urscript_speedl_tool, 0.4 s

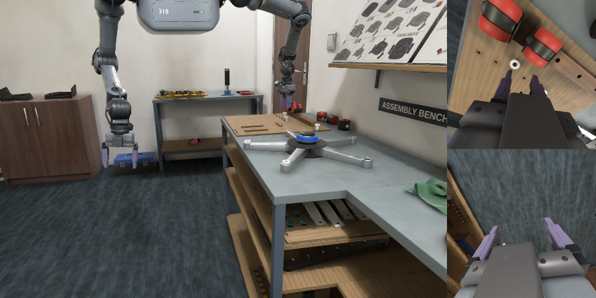R -404 373 1022, -10 99 -7, -99 -10 -11, 94. L 362 277 1696, -1 100 0, 50 1 -86, 40. Base. Camera 363, -1 30 95, 100 3 0

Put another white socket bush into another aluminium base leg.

speedl(in_tool([0.000, 0.000, 0.000, 0.00, 0.00, 0.00]), a=5) # right
rq_move(0) # right
speedl(in_tool([0.023, -0.046, 0.005, -0.01, 0.01, 0.08]), a=5) # left
rq_move(146) # left
set_base([0.000, 0.000, 0.000])
